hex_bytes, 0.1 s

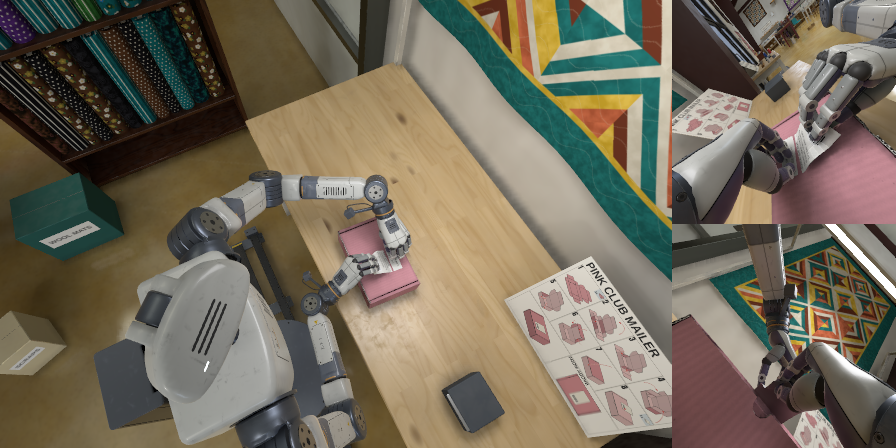R 84 1108 365, 82 38 42, 18 -88 44, 0, tips 15 42 123, 19 51 125, 4 50 124, -12 46 120, -27 49 109. L 148 1127 397, 10 98 -18, -45 21 87, 8, tips 17 -38 123, 21 -60 125, 4 -61 125, -12 -61 121, -28 -63 109. Base. Camera 2021, -2 92 40, 100 2 0

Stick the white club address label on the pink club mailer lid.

800800800800800800FF87DE79682D80584F8267FC81480D800800800800800800800800800800800800D3A7F280F806800800800800800800800800800800800800800800800
